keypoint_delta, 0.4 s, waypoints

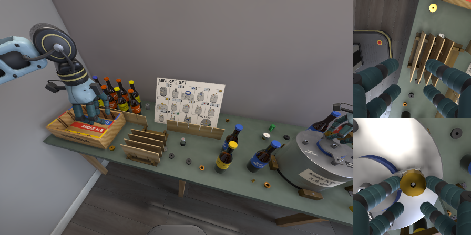R 661 418 309, 0 100 0, 62 0 78, 26, tips 19 -20 132, 19 22 132, -19 18 131, -19 -18 131. L -264 299 303, 0 100 0, 0 0 100, 30, tips 18 23 131, 19 -23 131, -19 -23 131, -19 23 131. Base. Head 0 45. Camera 1371, 0 71 70, 100 0 0

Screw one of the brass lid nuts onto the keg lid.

R501501501509499512490500486t500507495i500484494m500488495r500512495 L500500500501500505501500496t500500500i500500500m500500500r500501500 B500500500
